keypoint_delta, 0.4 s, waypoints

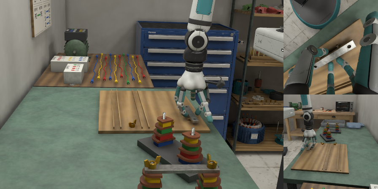R 188 419 1131, 1 100 0, -100 1 -10, 34, tips 0 -25 146, 113 -37 129, 14 20 146, -15 20 146, -111 -36 131. Base. Camera 451, 1 31 95, 100 -4 0

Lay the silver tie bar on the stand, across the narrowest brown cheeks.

R499503500494500500507499501t500504500i500500500m498497500r503496500l498499498 B500500500
